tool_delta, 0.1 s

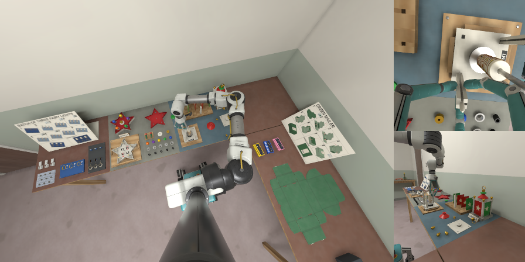R -121 1024 428, 1 100 -3, -14 -3 -99, 12, tips 0 -10 199, 12 8 199, -11 7 199. Base. Camera 1140, 0 93 36, 100 0 0

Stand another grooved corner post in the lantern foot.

R500500503500499500488t500505499i488494496m512496496
